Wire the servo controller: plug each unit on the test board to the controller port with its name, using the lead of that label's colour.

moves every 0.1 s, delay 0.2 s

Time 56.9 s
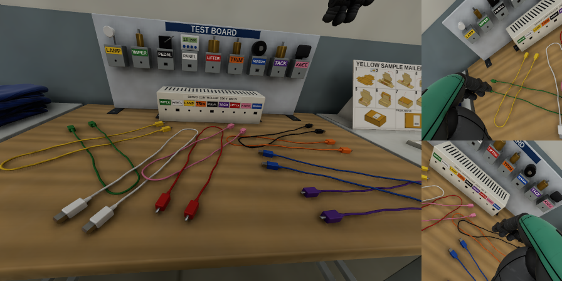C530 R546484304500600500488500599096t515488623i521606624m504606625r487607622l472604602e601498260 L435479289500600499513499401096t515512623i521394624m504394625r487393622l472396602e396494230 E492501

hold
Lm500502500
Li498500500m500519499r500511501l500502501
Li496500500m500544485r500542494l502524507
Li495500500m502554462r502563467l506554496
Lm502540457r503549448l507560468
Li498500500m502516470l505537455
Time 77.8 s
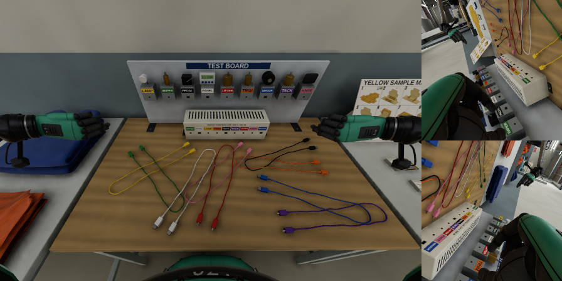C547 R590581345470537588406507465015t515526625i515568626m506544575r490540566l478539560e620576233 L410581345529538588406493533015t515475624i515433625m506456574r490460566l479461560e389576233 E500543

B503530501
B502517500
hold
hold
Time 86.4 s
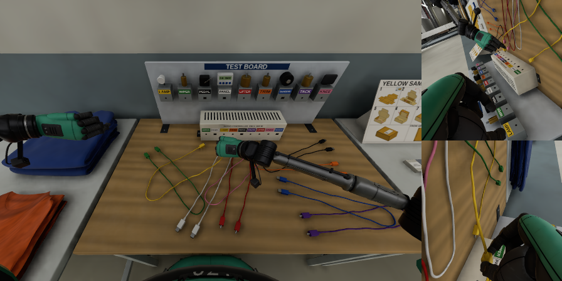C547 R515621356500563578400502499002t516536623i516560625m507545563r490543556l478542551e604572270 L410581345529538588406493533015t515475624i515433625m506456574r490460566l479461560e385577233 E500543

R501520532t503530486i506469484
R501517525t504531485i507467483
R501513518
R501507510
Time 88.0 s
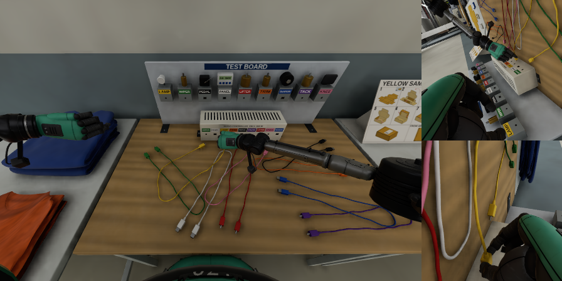C547 R517632374500564577400502499003t516535624i516560625m507545562r490544555l478542550e594567283 L410581345529538588406493533015t515475624i515433625m506456574r490460566l479461560e385577233 E500543

R500490502502499501500
R500492502
R500494502501500500500
hold
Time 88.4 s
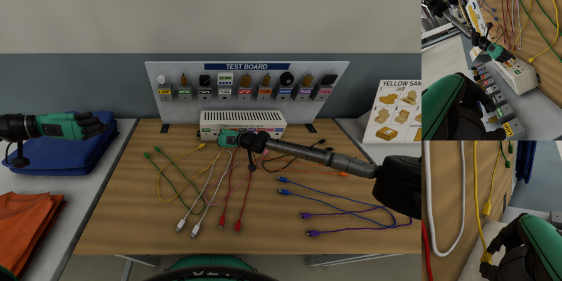C547 R516629375498562579400501497003t516535624i516560625m507545562r490544555l478542550e595566284 L410581345529538588406493533015t515475624i515433625m506456574r490460566l479461560e385576233 E500543

hold
hold
R500500500500498500500
R501500501500497500500
R501500503
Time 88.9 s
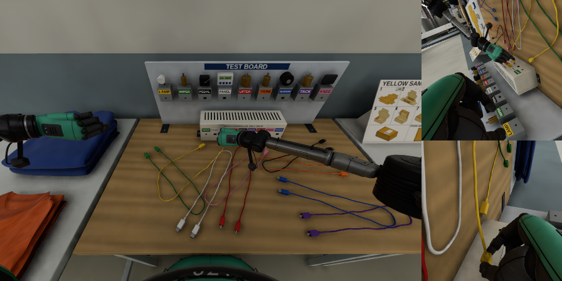C547 R516628375498561579400501497003t516535624i516560625m507545562r490544555l478542550e595566284 L410581345529538588406493533015t515475624i515433625m506456574r490460566l479461560e385576233 E500543

R501500504500499499500
R500500505500499499500
R501500505500499498500
R502498504500499498500t501517494i502484494r500499500l501500501
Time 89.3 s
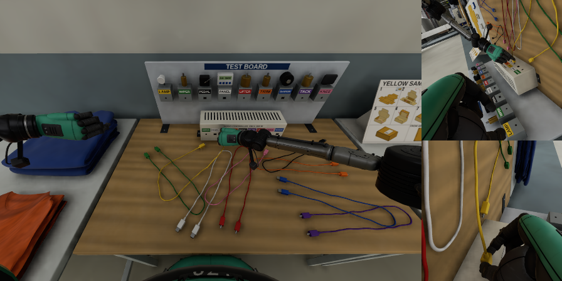C547 R517628377496561579400501495003t516535624i516560625m507545562r490544555l478542550e595561287 L410581345529538588406493533015t515475624i515433625m506456574r490460566l479461560e385576233 E500543

R502497504t501520492i503480492
R501500504500500499500t501523490i504477490
R501504504t502526489i505474488
R502501504t502529487i506471486
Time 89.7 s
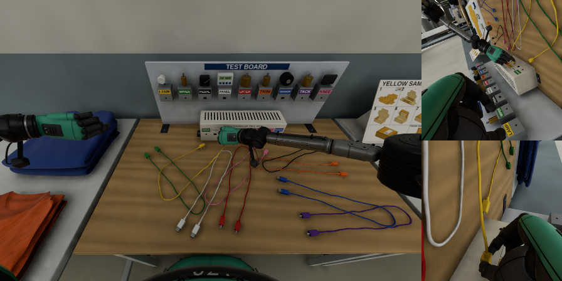C547 R517628378496561579400503493002t517535624i516560625m507545562r490543556l478542551e593556290 L410581345529538588406493533015t515475624i515433625m506456574r490460566l479461560e386577233 E500543

R502496504500500499500t502532484i507468483
R502497504
R501501504
R501502504501500500500t502531485
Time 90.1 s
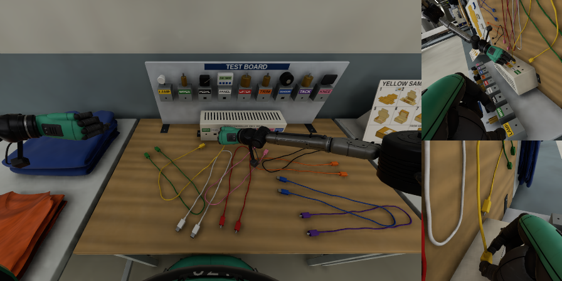C547 R517628378497562579400504493002t517536624i516560625m507545562r490543556l478542551e593555290 L410581345529538588406493533015t515475624i515433625m506456574r490460566l479461560e386577233 E500543

hold
hold
R502501506500499498500
R502502507500499496500
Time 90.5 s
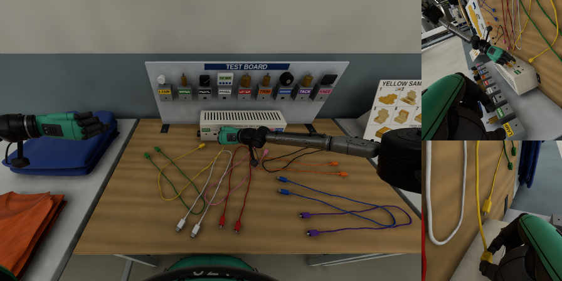C547 R517628378496561579400505492001t517536623i516560625m507545562r490543556l478542551e592555291 L410581345529538588406493533015t515475624i515433625m506456574r490460566l479461560e386577233 E500543

R502498509500499496500
R503496509500500497500
R504497509501500498500
R503504507
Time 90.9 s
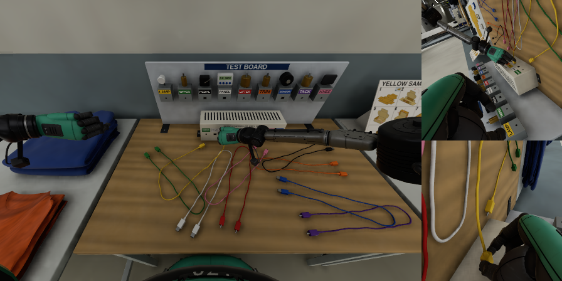C547 R517629379497562578401508490001t518536623i516560625m507545562r490543556l478542551e589549295 L410581345529537588406493533015t515475624i515433625m506456574r490460566l479461560e386577233 E500543

R503501507
R503497505
R503498505
R503500506
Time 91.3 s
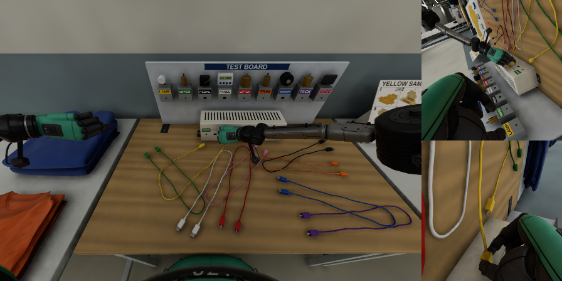C547 R517628380497562579401510489001t518536623i516560625m507545562r490543556l478542551e588546296 L410581345529538588406493533015t515475624i515433625m506456574r490460566l479461560e386577233 E500543

hold
R503500505
hold
hold
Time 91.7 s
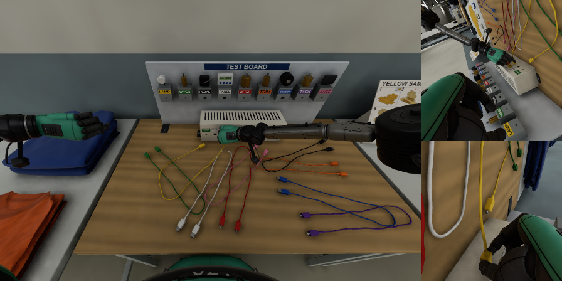C547 R517628380497562579401510489001t518537623i516561625m507545562r490543556l478542551e588546296 L410581345529538588406493533015t515475624i515433625m506456574r490460566l479461560e386577233 E500543

R502500503500500500500t501524490i505474489
R500500501t500508497i501491497
Rt500499500i500501500
R501500501t500499500i500501500
